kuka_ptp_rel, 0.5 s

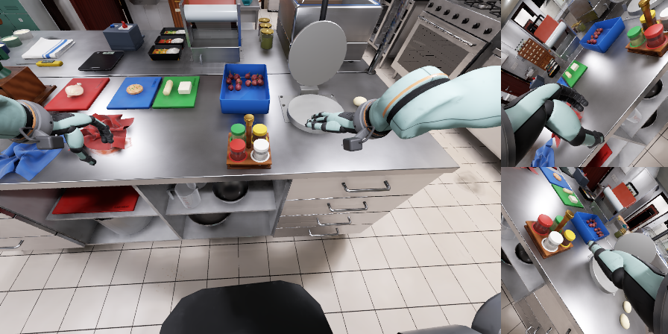R joints 131 88 -124 138 80 -56 88, 424 -220 1041, 0 0 -100, 98 21 0, 24, tips 46 87 63, 22 118 85, 4 128 85. L joints 113 99 -105 129 -121 58 -144, 451 290 1051, 0 0 -100, -99 17 0, 50, tips 12 -8 105, 18 -71 105, 4 -70 105. Torso joints 249. Base. Head -6 46. Camera 134 -7 1367, 60 -7 -79, -10 -100 1

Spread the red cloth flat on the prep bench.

R: GRIP(67.3)
R: SET_thumb({thumb_x -8.7, thumb_y -77.7, thumb_z 40.4})
R: SET_index({index_x -4.3, index_y -27.1, index_z 21.2})
R: SET_middle({middle_x 0.0, middle_y -31.6, middle_z 18.4})
L: GRIP(50.3)
